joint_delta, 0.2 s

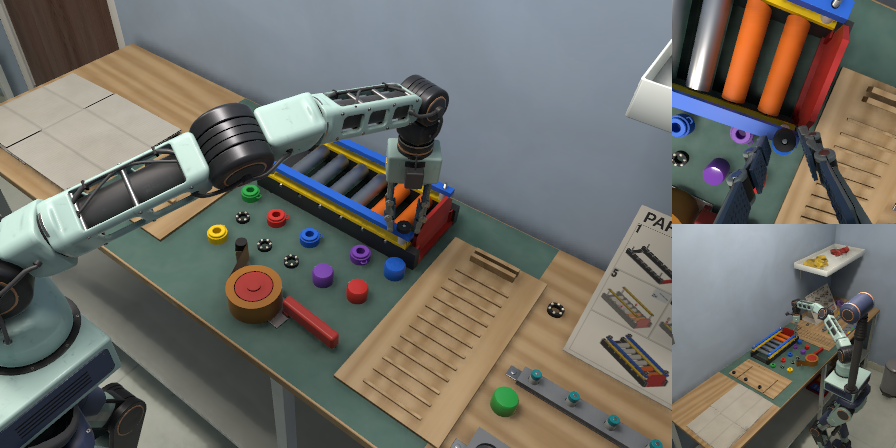R joints 36 65 32 43 -29 77 131, 649 -284 117, 0 0 -100, 58 -81 0, 40. Torso joints 370. Base. Camera -102 -668 924, 57 42 -70, 61 -79 2

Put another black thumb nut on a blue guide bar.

R500501500497500501499500 B500500500
